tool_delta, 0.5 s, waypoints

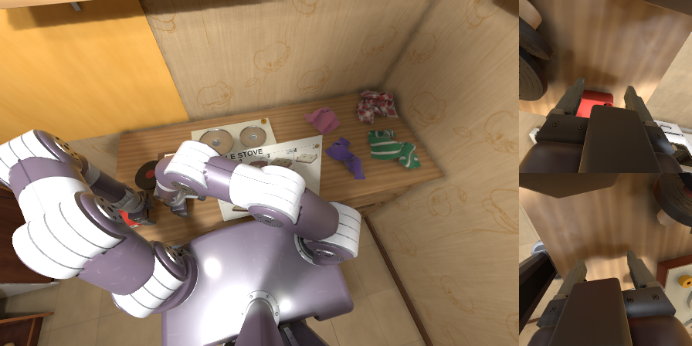R -300 774 270, -11 99 13, -23 -15 96, 76. L -433 779 239, -5 100 7, 23 8 -97, 76. Base. Camera 831, 0 88 47, 100 0 0

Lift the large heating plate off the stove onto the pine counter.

R510518463500501500500 L491485461500500500500 B500500500
